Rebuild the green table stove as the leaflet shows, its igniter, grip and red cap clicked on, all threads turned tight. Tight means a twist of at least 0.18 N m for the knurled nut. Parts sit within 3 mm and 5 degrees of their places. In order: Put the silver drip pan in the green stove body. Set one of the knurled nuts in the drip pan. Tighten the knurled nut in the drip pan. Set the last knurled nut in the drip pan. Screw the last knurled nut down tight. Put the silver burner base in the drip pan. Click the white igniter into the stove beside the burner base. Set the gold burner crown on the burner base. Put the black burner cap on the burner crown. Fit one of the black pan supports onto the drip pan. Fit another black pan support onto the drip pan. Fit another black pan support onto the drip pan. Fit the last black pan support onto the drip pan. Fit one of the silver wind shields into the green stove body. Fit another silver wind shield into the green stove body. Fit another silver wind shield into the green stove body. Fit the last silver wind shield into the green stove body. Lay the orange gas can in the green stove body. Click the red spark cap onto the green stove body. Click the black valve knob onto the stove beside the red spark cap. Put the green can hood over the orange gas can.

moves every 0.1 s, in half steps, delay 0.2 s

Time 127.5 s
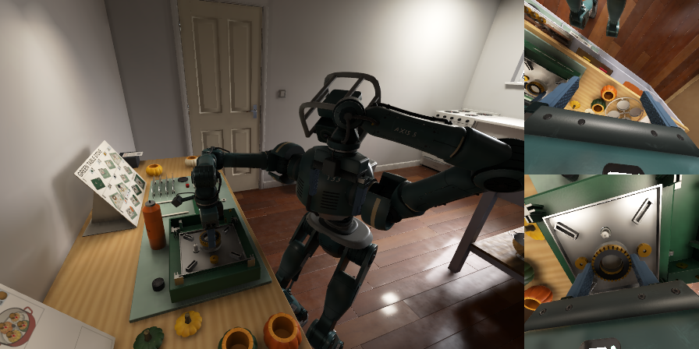C525 R465628397501600500464500593065e452588470 L548578374500600500569499427110e618542355

R500508500
R500510500
R500508500
hold
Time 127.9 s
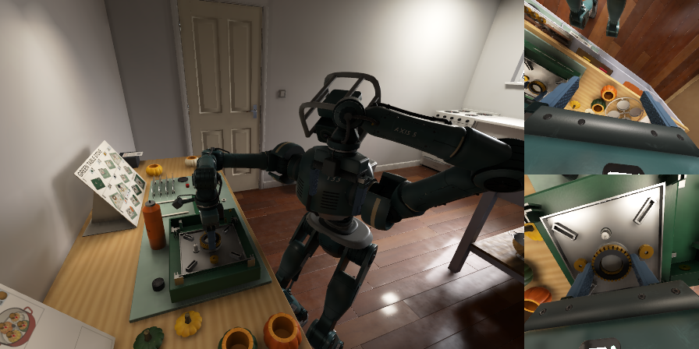C525 R465630397500600500464500593065e452589470 L548578374500600500569499427110e618542355

hold
R500502500500500500510
hold
hold
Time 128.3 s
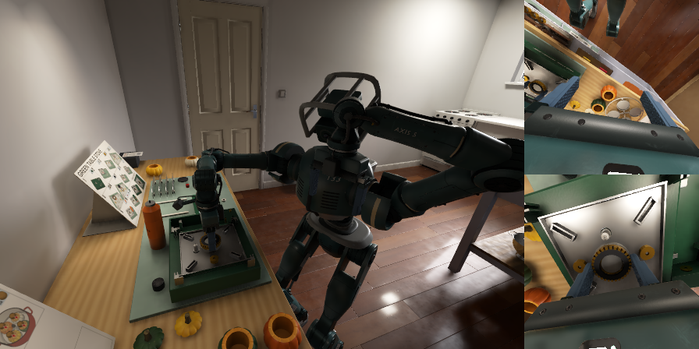C525 R465631397500600500464501593066e452589470 L548578374500600500569499427110e618542355

hold
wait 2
R500488500
R499476503
R496470511
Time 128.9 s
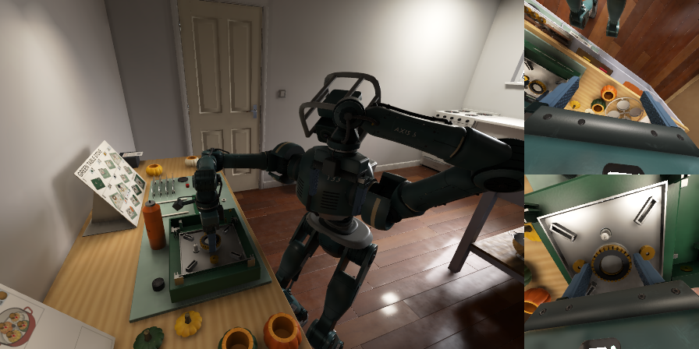C525 R465631397500600500464500593075e452589470 L548578374500600500569499427110e618542355

R491468519500500500497
R482474537
R471484557e490480560
R462492575e490478579
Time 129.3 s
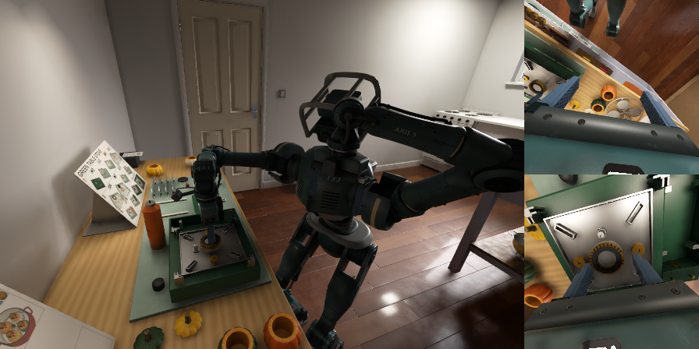C525 R463624400500600499464501593072e452587472 L548578374500600500569499427110e618542355

R457498588e492494587
R453506594e495510595
R451510595502500499500
R453512594
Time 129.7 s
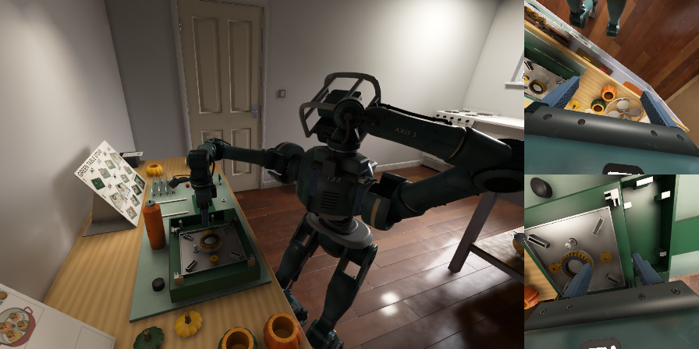C525 R455623417500600499464501593072e450584489 L548578374500600500569500427110e618542355

R453512594
R451512595
R453512594
R453512594
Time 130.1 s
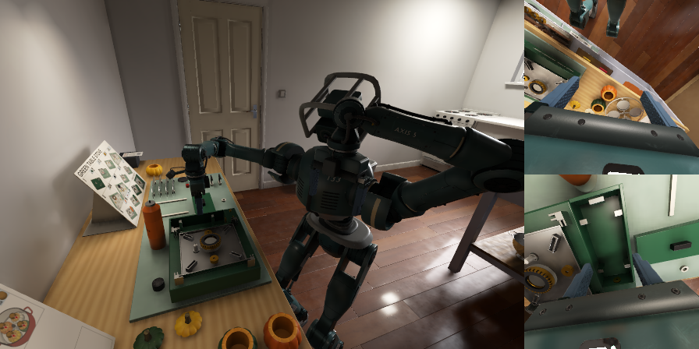C525 R444626439500600500464500593072e451588509 L548578374500600500569500427110e618542355

R453512594
R453514594
R453514594
R453512594
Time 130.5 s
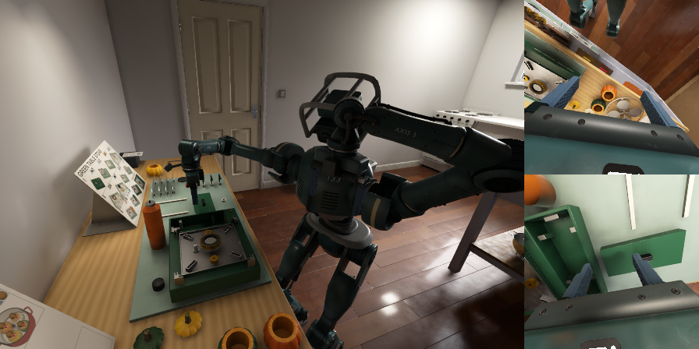C525 R433628460500600500464500593072e457592526 L548578374500600500569500427110e618542355

R454512596
R451512595
R451512595
R453512594
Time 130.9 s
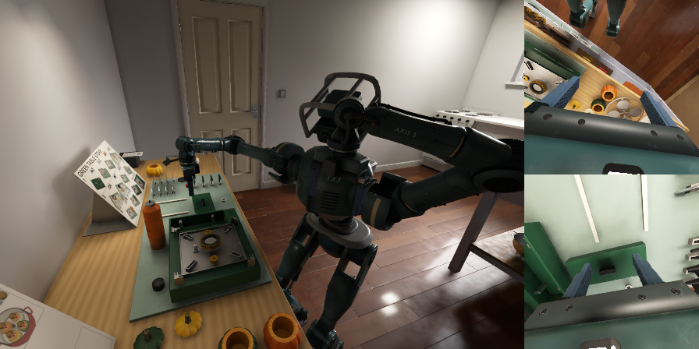C525 R423631481500600500464500593072e465594539 L548578374500600500569500427110e618542355

R453514594
R453514594
R453512594
R453512594
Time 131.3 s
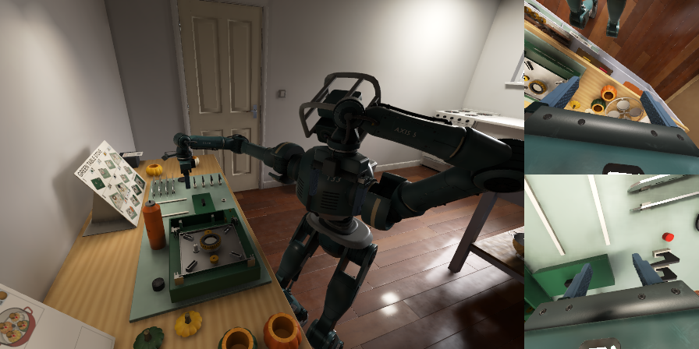C525 R412634502500600500464500593072e470595545 L548578374500600500569500427110e618542355

R453512594
R453514594
R452516592
R454518587
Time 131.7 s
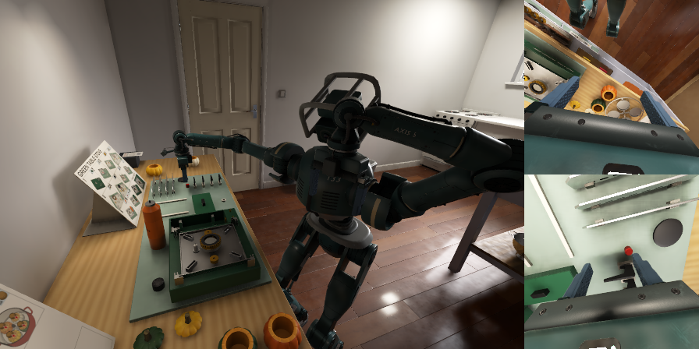C525 R402637523501600500464500593072e472595547 L548578374500600500569500427110e618542355

R459522583
R465524567
R472524550
R482524528
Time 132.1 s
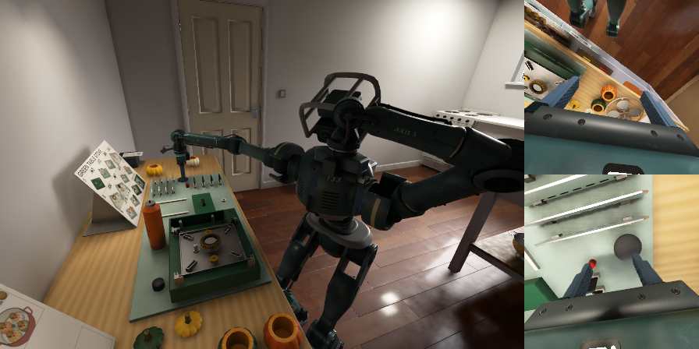C525 R392641542501600500464500593072e467595542 L548578374500600500569500427110e618542355

R491524513
R495516504
R497506499
hold
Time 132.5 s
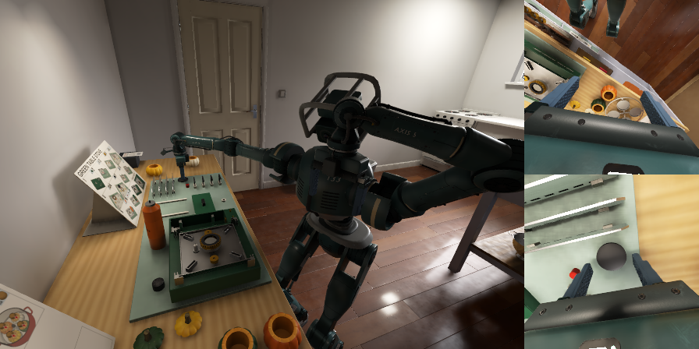C525 R389646548500600500464500593072e463596537 L548578374500600500569500427110e618542355

hold
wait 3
R500510500
R500520500
R500522500
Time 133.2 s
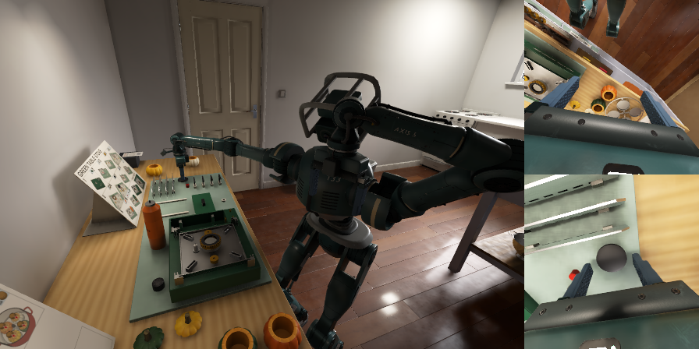C525 R389647548500600500464500593072e463596537 L548578374500600500569499427110e618542355

R500520500
R500512500
hold
hold
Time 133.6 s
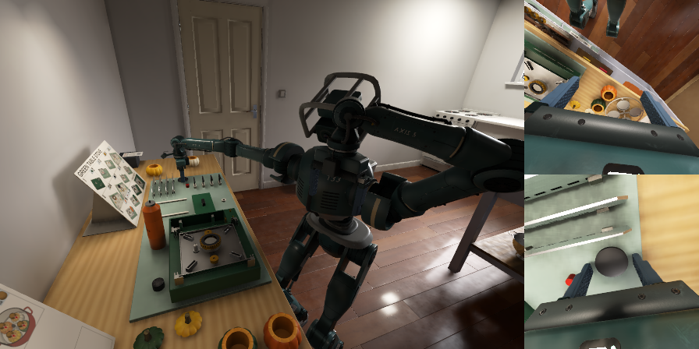C525 R389651548500600500464500593072e463597537 L548578374500600500569499427110e618542355

R500500500500500500460
R500500500500500500460
R500500500500500500460
R500500500500500500460
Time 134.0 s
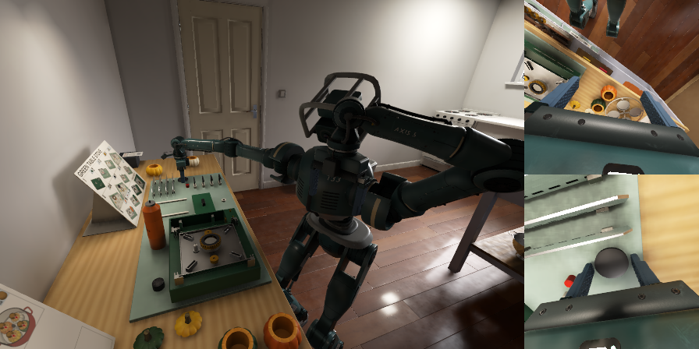C525 R389652548500600500464500593062e463597537 L548578374500600500569499427110e618542355

R500500500500500500490
R500500500500500500490
R500500500500500500490
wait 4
R499490498
R502478495500498500500
R511468480500494500500
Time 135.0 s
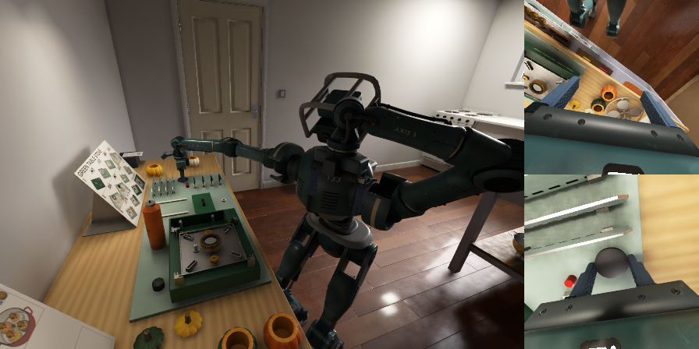C525 R389652548500600500464500593057e463597537 L548578374500600500569499427110e618542355

R518464463500492500500
R530466445500488500500
R536470429498484501500
R541474417497482499500
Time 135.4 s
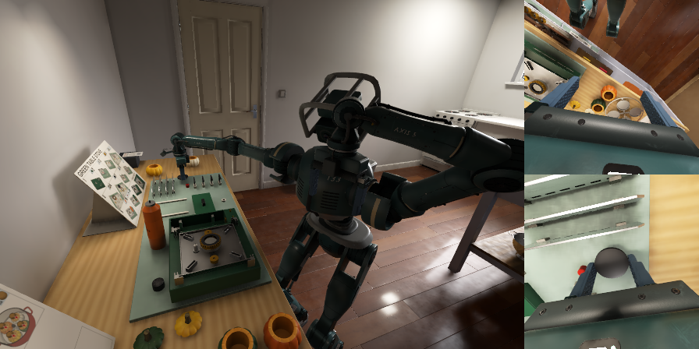C525 R392645542500600501459499591057e466596541 L548578374500600500569499427110e618542355

R545476411499480498500
R546480408499480498500
R547484406499478498500
R547484406499478498500
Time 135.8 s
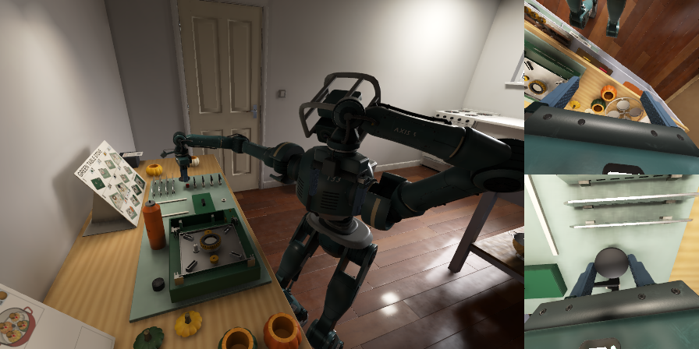C525 R401639524499600501446499584057e472595547 L548578374501600500569499427110e618542355

R546484404499476498500
R545484407499476498500
R545484407500476500500
R547484406498474501500
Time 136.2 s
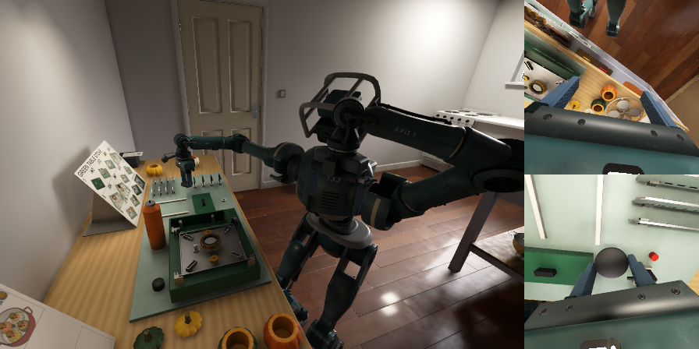C525 R412636503500600501433499574057e472595547 L548578374501600500569499427110e618542355

R547484406499474498500
R545484407499474498500
R545484407499474498500e467496458 Le500500500
R545484407500474500500
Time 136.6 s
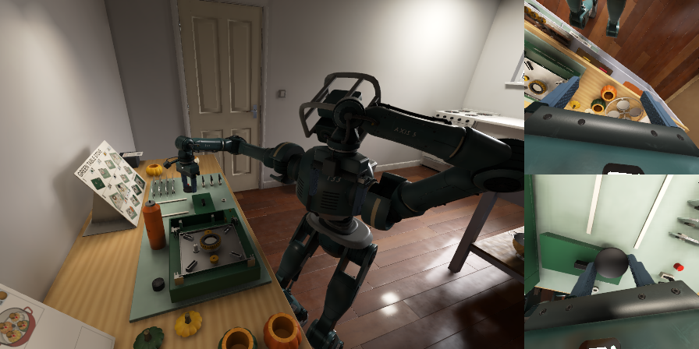C525 R422632482500600501419500559057e467596542 L548578375500600500569499427110e618542355

R546482408500474500500
R546484408499474498500
R545484407499476498500
R545484407500476500500
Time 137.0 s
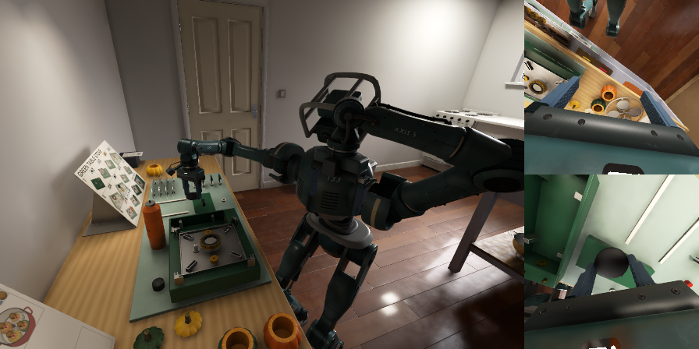C525 R432629462500600501409500542057e459595531 L548578374500600500569499427110e618542355

R546484408500476500500e473488422
R548484408498476501500e478484422
R546484408498476501500e483474420
R546484408500476500500e489462419
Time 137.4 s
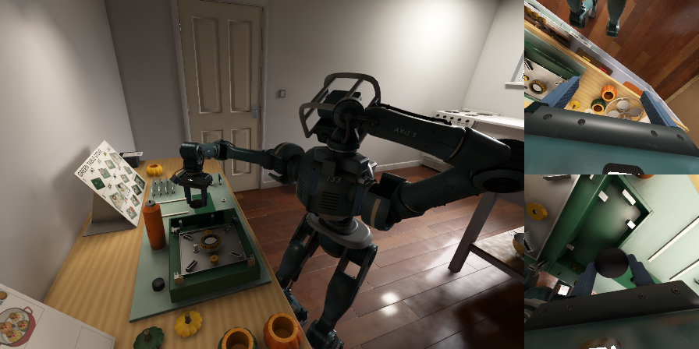C525 R442625441500600501403500524057e452594514 L548578374501600500569499427110e618542355

R545484407500478500500e496458418
R545484407500480500500
R546486408499480498500
R544492414497482499500
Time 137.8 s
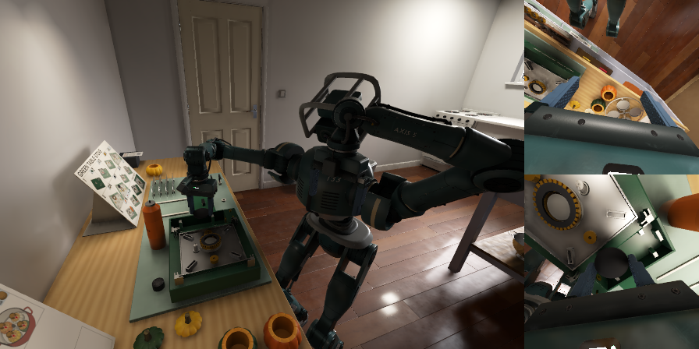C525 R453622421500600501400500507057e450586496 L548578374500600500569499427110e618542355

R539498423498484501500
R531504438498488501500
R524510452500492500500
R513516472500494500500
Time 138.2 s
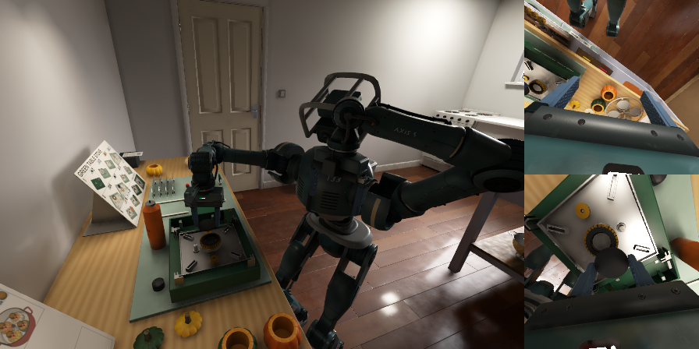C525 R462621403500600501400500494057e451583477 L548578374500600500569499427110e618542355

R507518486
R503514497498498501500
R500506500
R498502501
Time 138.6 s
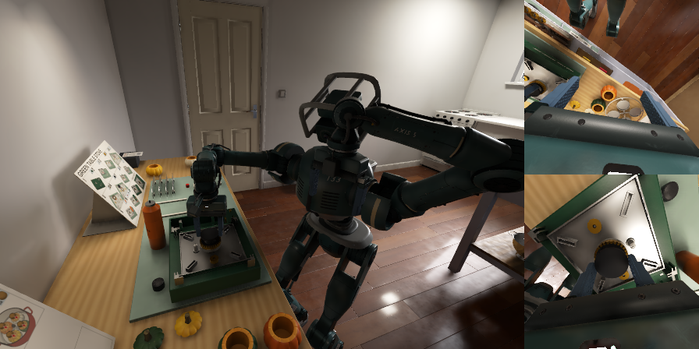C525 R465624397500600500401500490057e453584470 L548578374500600500569499427110e618542355

hold
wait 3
R500502500
R502506499502500499500
R503510501
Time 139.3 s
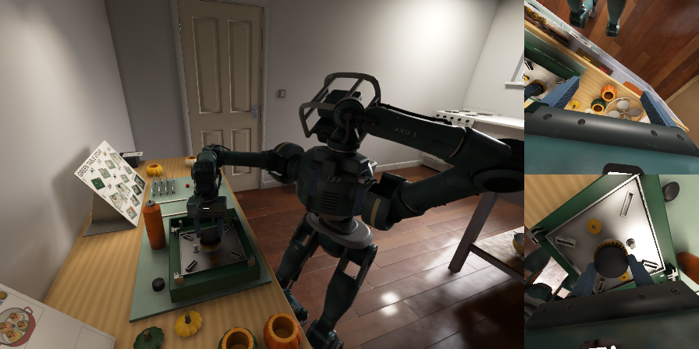C525 R465625397500600500401500489057e453585470 L548578374500600500569499427110e618542355

R501510502
R500508500
R500508500499500498500
R500508500
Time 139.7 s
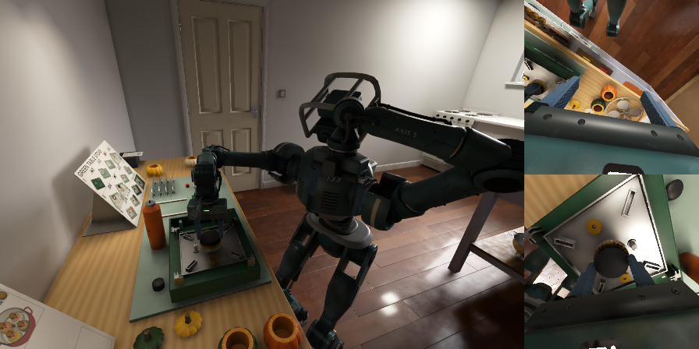C525 R465627397500600501401500489057e453586470 L548578374500600500569499427110e618542355

hold
hold
R500500500500500500510
hold
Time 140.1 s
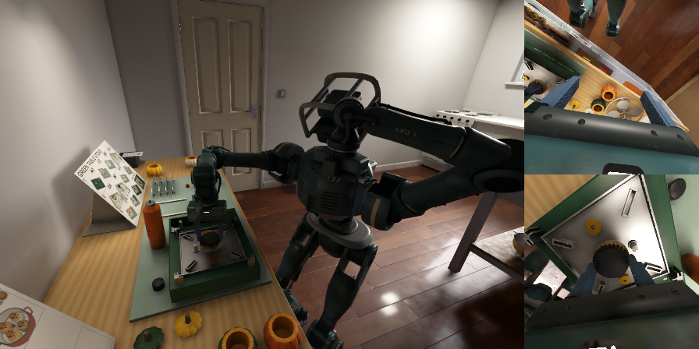C525 R465628397501600501401501489057e452587470 L548578374500600500569499427110e618542355

hold
hold
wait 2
R500490500
R501478502
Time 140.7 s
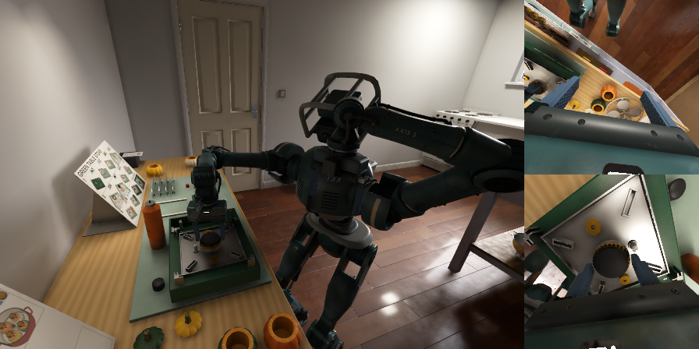C525 R465628397501600500401501489067e452587470 L548578374500600500569499427110e618542355

R500474513
R496478530
R491486552500498500500
R488492569500496500460
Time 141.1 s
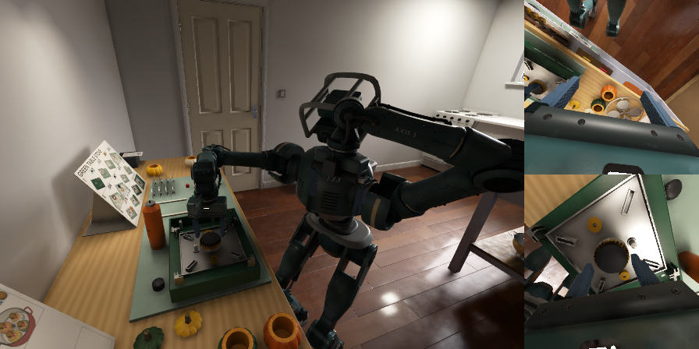C525 R465625398501600501401501489067e452585471 L548578374500600500569500427110e618542355

R486496585500496500460
R485498597502496499460
R484502604502494499464
R485506606500494500500
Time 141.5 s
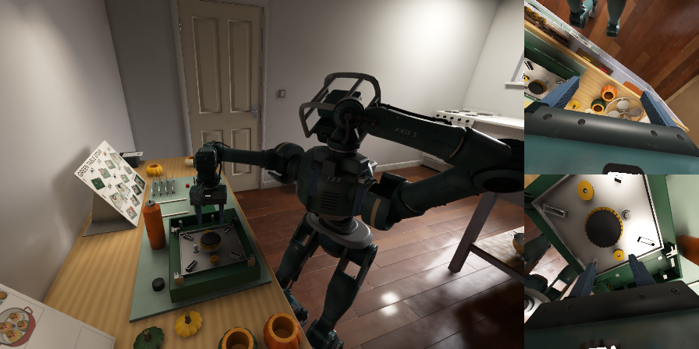C525 R462622413501600500401501487055e450586485 L548578374500600500569500427110e618542355

R485508606500494500500e515508610
R484506604502494499500
R484506604502494499500
R485506606502494499500
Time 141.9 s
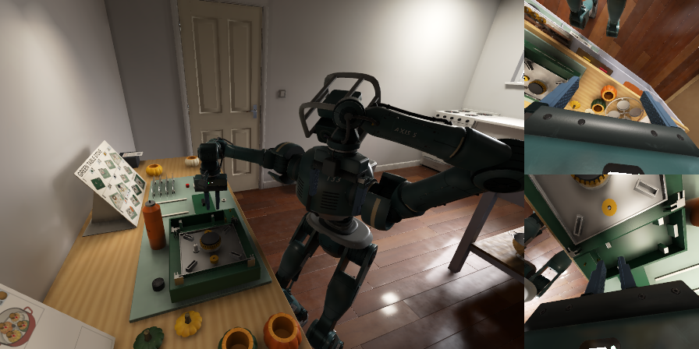C525 R459623436500600500401500483019e451588509 L548578374500600500569500427110e618542355

R483506607502494499500
R482506605500494500500
R484508604500494500500
R485508606502494499500
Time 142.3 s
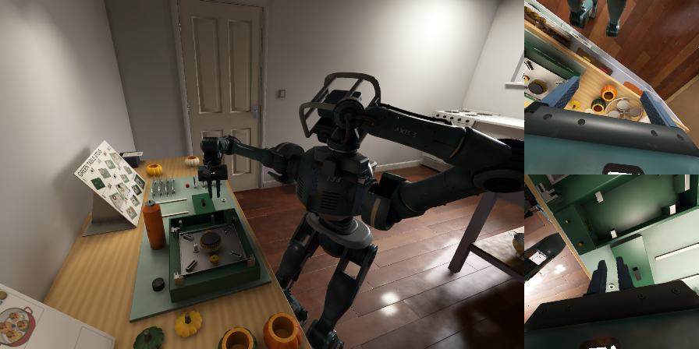C525 R455624460500600500402501479019e460592531 L548578374500600500569500427110e618542355

R485506606502494499500
R485506606500494500500
R484506604500494500500
R484506604500494500500
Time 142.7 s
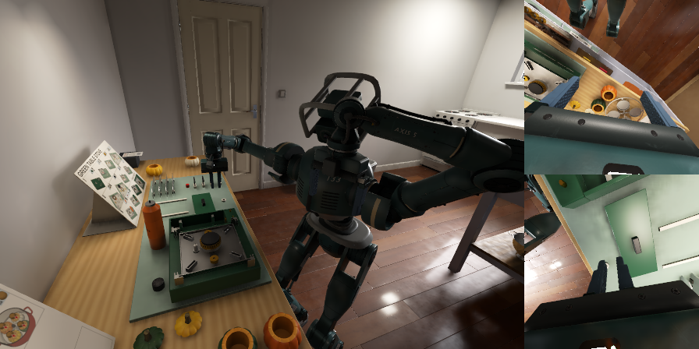C525 R452626483501600500403501474019e475596550 L548578374500600500569500427110e618542355

R482508605501494502500e578492546
R483508607e581470538 Le500498500
R485508606502496499500e580456531
R486508603500494500500e571454520
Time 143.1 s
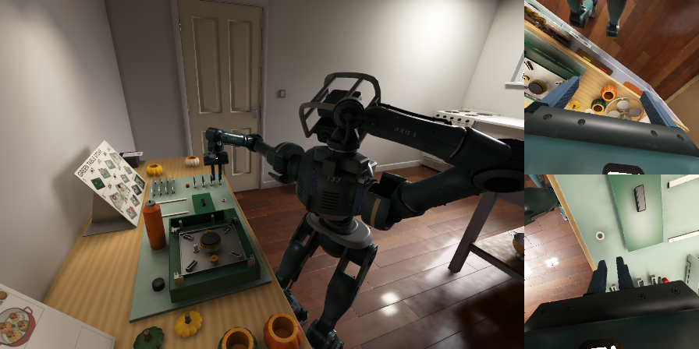C525 R449627503501600500405500470019e493597562 L548578374500600500569500427110e618541355

R483510598501494502500e557468514
R485514593501496502500e539490508
R488520576
R491522557501498502500
